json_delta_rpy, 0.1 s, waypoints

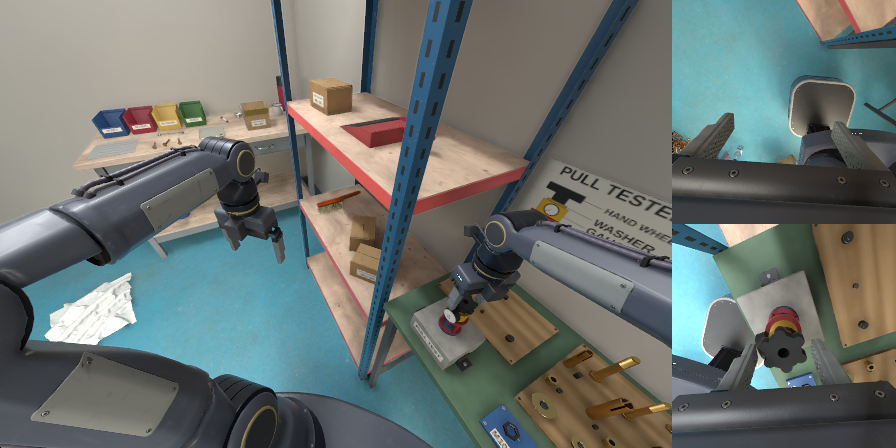R 415 -164 178, 1 0 -100, 47 -88 1, 60. L 331 315 267, 0 0 -100, 0 -100 0, 110. Base. Camera 51 28 666, 71 24 -66, 33 -95 0

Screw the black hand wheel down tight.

{"right": {"position": {"x": 0.4, "y": -0.5, "z": 0.7}, "rotation": {"roll": -0.1, "pitch": 0.4, "yaw": 50.7}}, "left": {"position": {"x": -0.2, "y": 0.0, "z": 0.1}, "rotation": {"roll": 0.0, "pitch": -0.1, "yaw": 0.0}}}
